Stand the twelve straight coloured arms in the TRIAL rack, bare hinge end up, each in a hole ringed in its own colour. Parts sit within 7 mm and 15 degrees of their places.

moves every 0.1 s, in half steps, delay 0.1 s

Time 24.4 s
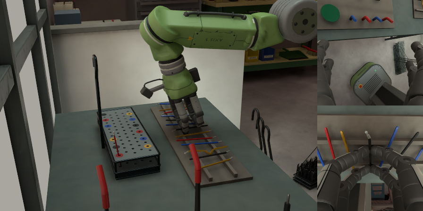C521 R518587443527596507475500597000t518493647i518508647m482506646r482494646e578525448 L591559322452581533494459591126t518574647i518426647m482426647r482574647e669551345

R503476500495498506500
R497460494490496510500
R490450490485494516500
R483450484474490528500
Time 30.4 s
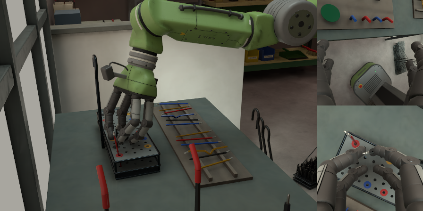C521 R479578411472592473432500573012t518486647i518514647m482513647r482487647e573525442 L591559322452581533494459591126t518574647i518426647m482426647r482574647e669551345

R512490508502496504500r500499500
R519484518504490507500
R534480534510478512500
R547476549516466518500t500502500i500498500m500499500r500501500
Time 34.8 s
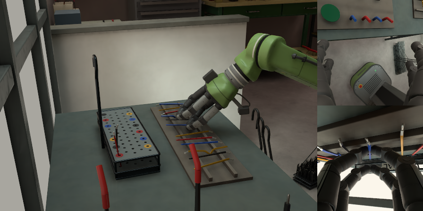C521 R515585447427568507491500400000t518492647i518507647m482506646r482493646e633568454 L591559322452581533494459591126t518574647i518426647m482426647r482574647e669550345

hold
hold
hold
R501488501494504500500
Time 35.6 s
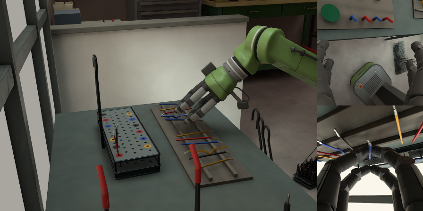C521 R515581447427568506484492402000t518493647i518508647m482506646r482493646e631567453 L591559322452581533494459591126t518574647i518426647m482426647r482574647e669550345

R465454505429562502500
R461462504419572501500
R459468503417574501500e445480500
R458474499417576501500e449482499
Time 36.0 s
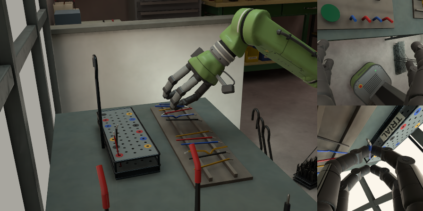C521 R506572448429570504445448435000t518493647i518508647m482506646r482493646e621563453 L591559322452581533494459591126t518574647i518426647m482426647r482574647e669551345

R457478496417576501500e450480497
R457482490418576500500e452478496 L503498500
R456486489418576500500
R454488484419578498500
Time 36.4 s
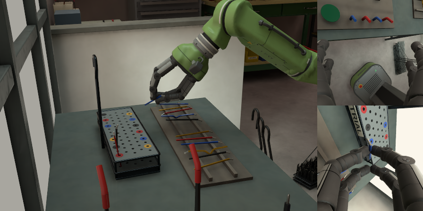C521 R497568446430571500429430508000t518493647i518508647m482506646r482493646e610559452 L591559322452581533494459591126t518574647i518426647m482426647r482574647e669550345

R453490480419578498500
R451490476421578497500
R450494475421576497500
R450498475425574495500
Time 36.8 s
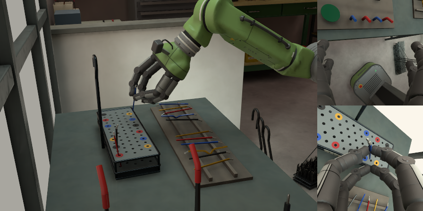C521 R486566442432573498452457577000t518493647i518508647m482506646r482493646e601553451 L591559322452581533494459591126t518574647i518426647m482426647r482574647e669550345

R453504477432566496500
R466506484450550497500
R481506491469530498500
R494502495486514500500
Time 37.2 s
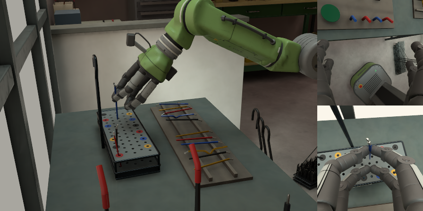C521 R477568438433574495489496599000t518493647i518508647m482506646r482493646e593547449 L590559322452581533494459591126t518574647i518426647m482426647r482574647e669551345

hold
hold
hold
R489502498503500500500
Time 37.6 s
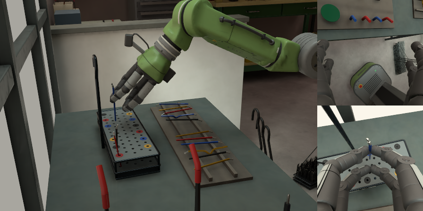C521 R476568437432573495493500600000t518493647i518508647m482506646r482493646e592547449 L591559322452581533494459591126t518574647i518426647m482426647r482574647e669551345

R477504495504500501500
R479506494504500501500
R487506496503500500500
R496510499
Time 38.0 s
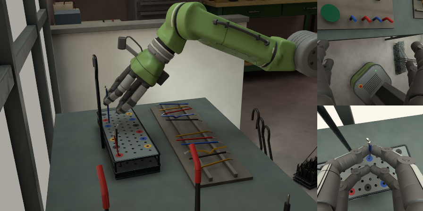C521 R472570436432573497493498600000t518493647i518508647m482506646r482493646e589545448 L590559322452581533494459591126t518574647i518426647m482426647r482574647e669550345

R500510500
R506518500
R506520500
R507518501501500487500
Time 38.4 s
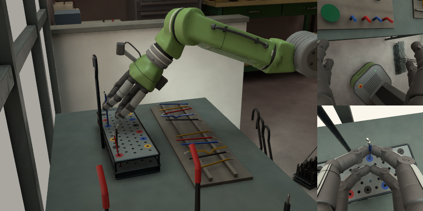C521 R472573436432574497493497600000t518493647i518508647m482506646r482493646e589545448 L591559322452581533494459591126t518574647i518426647m482426647r482574647e669551345

R507510501502500477500
R507500501501500482500
hold
hold
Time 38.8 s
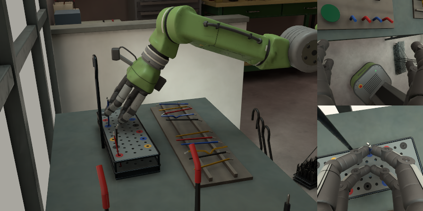C521 R473576436441581498492497600000t518493647i518508647m482506646r482493646e585542448 L590559322452581533494459591126t518574647i518426647m482426647r482574647e669550345

hold
hold
hold
R501502499502500483500
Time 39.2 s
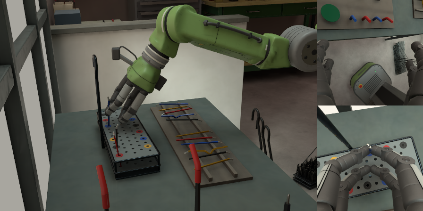C521 R473576437441581498492497600000t518493647i518508647m482506646r482493646e585542448 L591559322452581533494459591126t518574647i518426647m482426647r482574647e669551345

R499506499502500469500
R497502497502500466500
R499506501502500469500
R492500500502500472500
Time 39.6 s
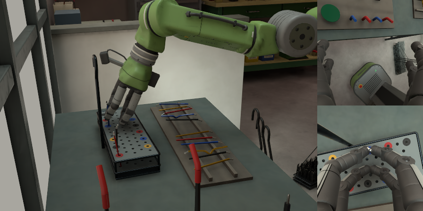C521 R473577436455589499492497600000t518493647i518508647m482506646r482493646e577532447 L591559322452581533494459591126t518574647i518426647m482426647r482574647e669551345

R489498500502500474500t500502499i500495498m500497499r500503499
R496496499502500483500t500501500i500498500m500499500r500501500
Rt500499500i500501500m500501500r500499500
Rt500499500i500501500m500501500r500499500
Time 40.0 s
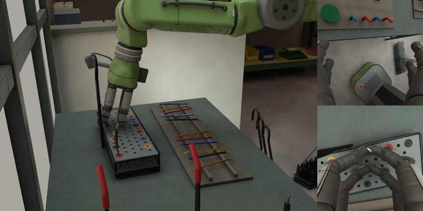C521 R471578436472596501492497600000t518492647i518508648m482507646r482493646e566516446 L590559322452581533494459591126t518574647i518426647m482426647r482574647e669551345

Rt500498500i500502500m500502500r500498500
Rt500498500i500503500m500503500r500497500
Rt500495500i500506500m500506500r500494500
Ri500505499r500495500
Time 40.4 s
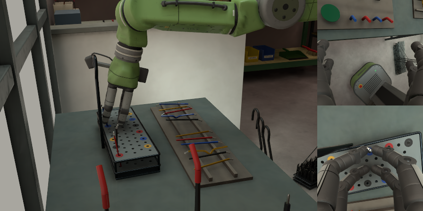C521 R471578436472596501492497600005t518490647i518511648m482509646r482490646e566516446 L591559322452581533494459591126t518574647i518426647m482426647r482574647e669551345

Ri500503499
hold
R510492501500496500500m500501500
R517484502501492501500
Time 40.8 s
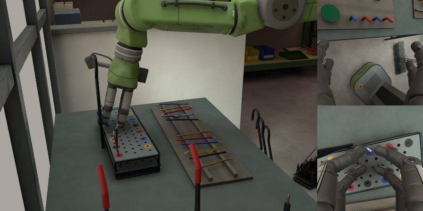C521 R471578436472596501492497600012t518486647i518514647m482514646r482486646e566516446 L591559322452581533494459591126t518574647i518426647m482426647r482574647e669551345

R533474503501492501500
R547470503503490503500t500502500i500498500m500498500r500502500
R554470504504478504500t500504499i500495499m500496499r500504499e545548504
R557474507509462505500t500502500i500498500m500498500r500501500e548552507
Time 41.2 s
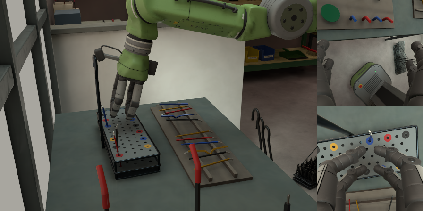C521 R478573437470595500484495599011t518487647i518514647m482513646r482487646e571522446 L591559322452581533494459591126t518574647i518426647m482426647r482574647e669551345

R556478511519436509500e551556510
R554484512527412515500t500499500e553560511 Le499498499
R551488513533400517500e556558514
R550488511535398519500e554556512 Le499496499
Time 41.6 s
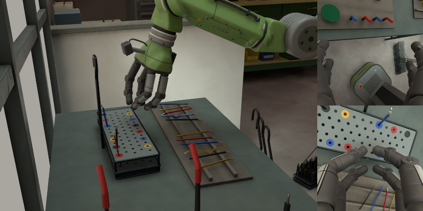C521 R488569439463593497441479578008t518488647i518512647m482512646r482488646e583534449 L591559322452581533494459591126t518574647i518426647m482426647r482574647e669551345

R548490507539400520500
R548490504542402523500
R548494501545404523500
R547496500546406524500
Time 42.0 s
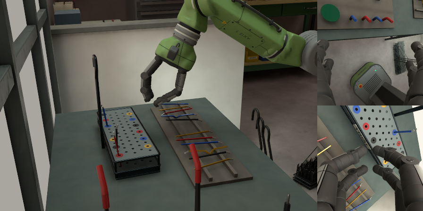C521 R497567440452587492413454514008t518488647i518512647m482512646r482488646e595546451 L591559322452581533494459591126t518574647i518426647m482426647r482574647e669550345

R548500496549406527500
R549502494552408527500
R551504490556410528500
R551508487558412529500
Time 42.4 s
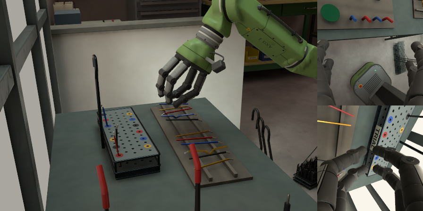C521 R506567439443581487437447444008t518488647i518512647m482512646r482488646e607555452 L591559322452581533494459591126t518574647i518426647m482426647r482574647e669550345

R550518484559414531500
R546524486560418532500
R541534486560424532500
R531538488555432529500
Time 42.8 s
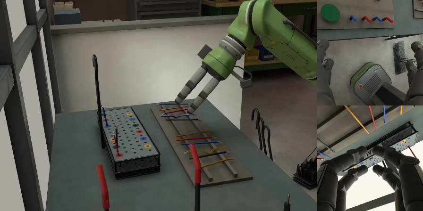C521 R516571436434573483494472404008t518488647i518512647m482512646r482488646e622563453 L591559322452581533494459591126t518574647i518426647m482426647r482574647e669550345

R520532491542450523500
R510520495527470515500
R504510498513486507500
hold
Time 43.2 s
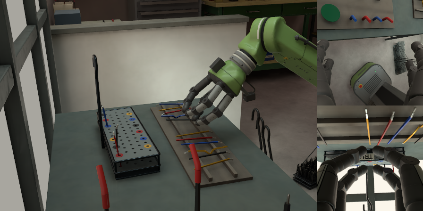C521 R519577434430568481526500403008t518488647i518512647m482512646r482488646e632568454 L591559322452581533494459591126t518574647i518426647m482426647r482574647e669550345

hold
hold
R501514501
R502528504500498500500
R502532504
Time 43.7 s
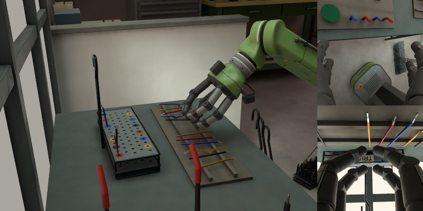C521 R519579434430568480527500404008t518488647i518512647m482512646r482488646e633568454 L591559322452581533494459591126t518574647i518426647m482426647r482574647e669550345

R501526501
R503518500
R503510500
R501506501
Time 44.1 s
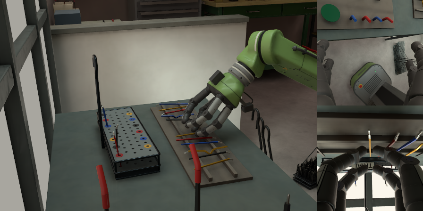C521 R519584435430568480528500404008t518488647i518512647m482512646r482488646e634569454 L591559322452581533494459591126t518574647i518426647m482426647r482574647e669550345

R501504501500498500500
R501502501
hold
R501498501
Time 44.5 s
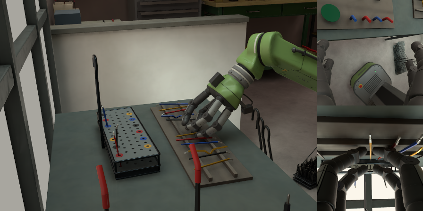C521 R519585435430569479529500404008t518488647i518512647m482512646r482488646e635569454 L591559322452581533494459591126t518574647i518426647m482426647r482574647e669550345

Rt500503500i500497500m500498500r500502500
Rt500505500i500495500m500496500r500504500
Rt500505500i500495500m500495500
Rt500505500i500495500m500495500r500504500
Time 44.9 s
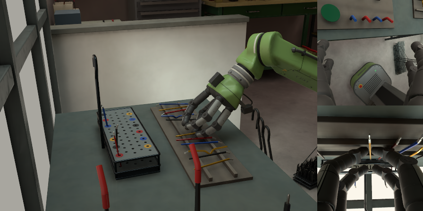C521 R519585435430569479529500404002t518491647i518509647m482510646r482490646e635569454 L591559322452581533494459591126t518574647i518426647m482426647r482574647e669550345

Rt500500499i500499500m500495500r500504500
Rt500499499r500504500
Rt500504498i500494497m500497498r500503498
Rm500497498
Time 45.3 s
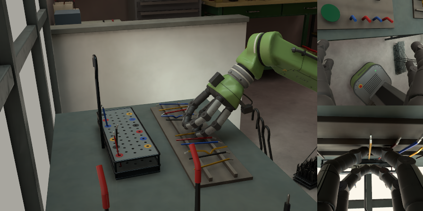C521 R519585435430569479529500404001t518491646i518509647m482506647r482492647e635569454 L591559322452581533494459591126t518574647i518426647m482426647r482574647e669550345

Ri500495498
Rt500504499
Ri500495498r500503499
hold
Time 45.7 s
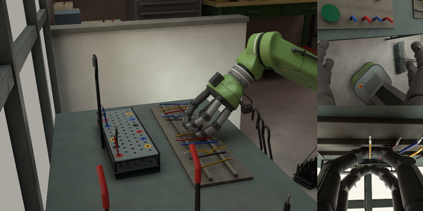C521 R519585435430569479529500404000t518493647i518508647m482506646r482492646e635569454 L591559322452581533494459591126t518574647i518426647m482426647r482574647e669550345

hold
R501490501494506500500
R499480501489512498500
R492464500481520494500
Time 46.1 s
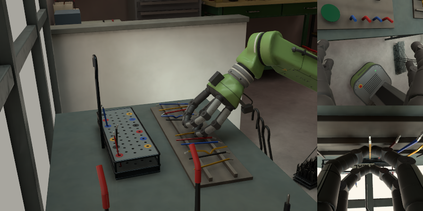C521 R519584435430568479526497404000t518493647i518508647m482506646r482492646e635569454 L591559322452581533494459591126t518574647i518426647m482426647r482574647e669550345

R482454499473528491500
R473452499456548486500
R467458500440566482500e450486494
R466464498431576480500e450484494
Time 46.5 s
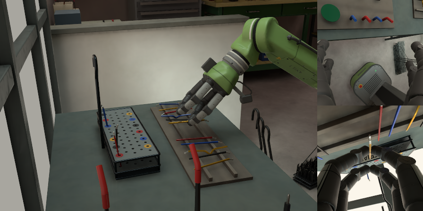C521 R514576435430569481499472404000t518493647i518508647m482506646r482492646e628567454 L591559322452581533494459591126t518574647i518426647m482426647r482574647e669550345

R465470497429578480500e450484492
R464474494429578482500
R464478491429578482500
R464480488430580484500
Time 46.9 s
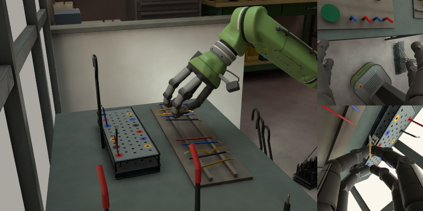C521 R506571434431570485448436443000t518493647i518508647m482506646r482492646e619563452 L591559322452581533494459591126t518574647i518426647m482426647r482574647e669550345

R464484486430580484500
R464488480429580485500
R464490477429580488500
R462492476429580488500
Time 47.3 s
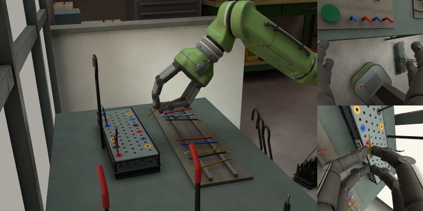C521 R498568431431572488427433514000t518493647i518508647m482506646r482492646e610559450 L591559322452581533494459591126t518574647i518426647m482426647r482574647e669550345

R462494473430580489500
R461494472430582489500
R461496469430582489500
R458500469433576492500
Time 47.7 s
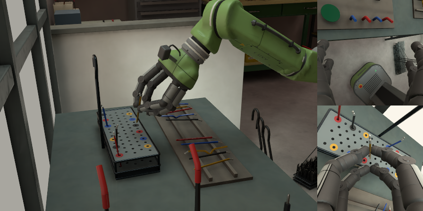C521 R490567425432573492450462578000t518493647i518508647m482506646r482492646e603554446 L591559322452581533494459591126t518574647i518426647m482426647r482574647e669550345

R461506472440570493500
R472506480456552497500
R486506489473532499500
R496502496489514500500
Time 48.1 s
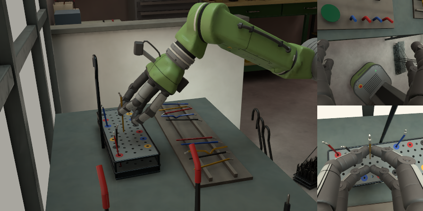C521 R482569420432574495489497599000t518493647i518508647m482506646r482492646e595548442 L591559322452581533494459591126t518574647i518426647m482426647r482574647e669550345

hold
hold
R503498500500500500500
hold
hold
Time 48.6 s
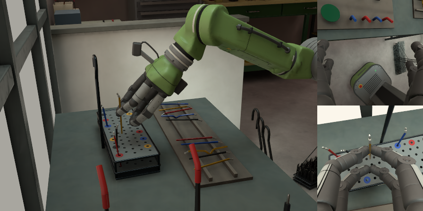C521 R482569420432574495493500600000t518493647i518508647m482506646r482492646e595548442 L591559322452581533494459591126t518574647i518426647m482426647r482574647e669550345

R487500496
R476504494501500501500
R476506494
R487508496501500501500
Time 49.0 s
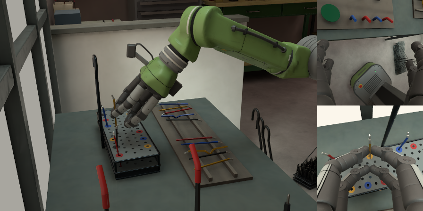C521 R478570419432573496493499600000t518493647i518508647m482506646r482492646e593547441 L591559322452581533494459591126t518574647i518426647m482426647r482574647e669550345

R496510499501500501500
R501512499
R503518500
R504522501500500497500
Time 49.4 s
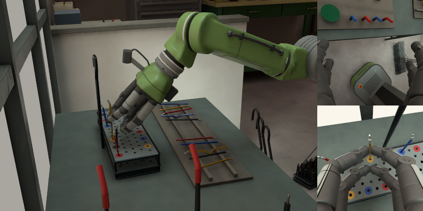C521 R477573418432573496493498600000t518493647i518508647m482506646r482492646e591546441 L591559322452581533494459591126t518574647i518426647m482426647r482574647e669550345

R507518501501500487500
R508508500501500476500
R507500501502500480500
R504498501501500490500
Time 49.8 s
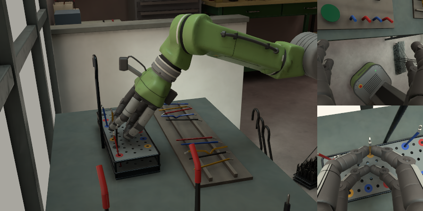C521 R478577418440580497493498600000t518493647i518508647m482506646r482492646e589544440 L591559322452581533494459591126t518574647i518426647m482426647r482574647e669550345

hold
hold
hold
hold
R503496500501500484500
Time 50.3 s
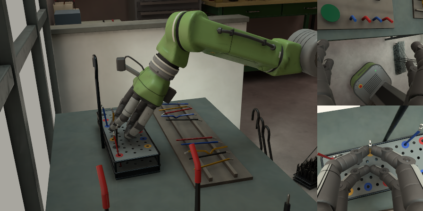C521 R478577418442581497492498600000t518493647i518508647m482506646r482492646e587543440 L591559322452581533494459591126t518574647i518426647m482426647r482574647e669550345

R501494501503500470500
R500494500502500463500e435428488
R501502501502500463500
R499502501502500466500
